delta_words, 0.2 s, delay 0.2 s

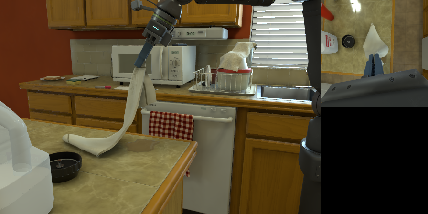R -60 54 743, -51 86 5, 10 0 100, 4. Camera 1223, 0 24 97, 100 0 0

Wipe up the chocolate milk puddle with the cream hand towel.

R right 4 tipright 1 close 4
